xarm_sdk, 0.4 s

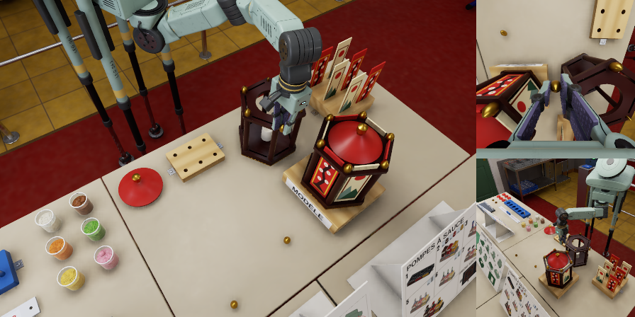R 818 -130 242, 0 0 -100, -94 33 0, 17. Base. Camera 1018 -648 902, -30 46 -84, 82 57 2
arm.set_servo_cartesian([817.8, -130.2, 242.2, -179.7, 0.1, -109.3])
arm.set_gripper_position(119)
base.move(0.0, 0.0, 0.0)

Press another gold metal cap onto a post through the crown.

arm.set_servo_cartesian([790.3, -39.1, 262.8, -180.1, 0.1, -109.4])
arm.set_gripper_position(0)
